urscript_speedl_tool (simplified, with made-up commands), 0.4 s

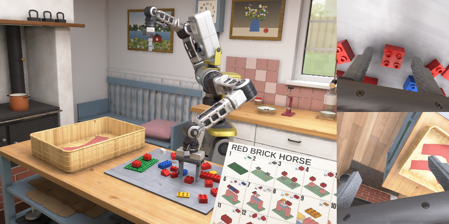R -105 82 1853, 0 100 0, 5 0 -100, 110. L 107 585 1208, 0 100 0, -88 0 47, 64. Base. Camera 618, 1 24 97, 100 -3 0

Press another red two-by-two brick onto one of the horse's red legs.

right: speedl(in_tool([0.000, 0.000, 0.000, 0.00, 0.00, 0.00]), a=5)
right: rq_move(0)
left: speedl(in_tool([0.000, 0.000, 0.013, 0.00, 0.00, -0.01]), a=5)
left: rq_move(106)
set_base([0.000, 0.000, 0.000])
